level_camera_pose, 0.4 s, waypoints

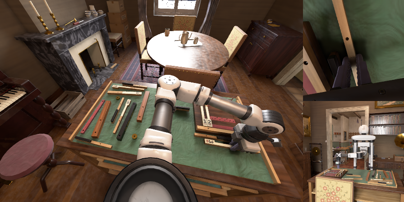R 399 548 201, 0 100 0, -19 0 -98, 12. Base. Head -1 47. Camera 581, 0 74 68, 100 0 0
R600637300500600500481500402012 B500500500 E500500

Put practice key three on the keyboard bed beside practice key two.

R600626302500600500484500401000 E501499
